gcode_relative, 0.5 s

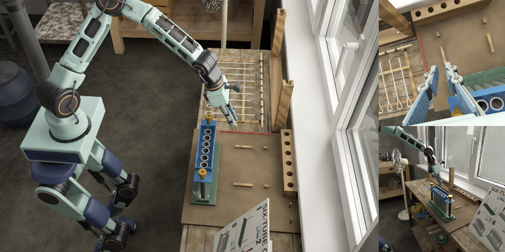R 604 125 970, 36 0 -93, 0 -100 0, 18. Base. Camera 602 -850 2017, -11 66 -74, 99 12 -4

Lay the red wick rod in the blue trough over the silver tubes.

G91 G1 X50.1 Y57.8 Z-79.2 A-0.2 B15.7 C0.1 S18.2
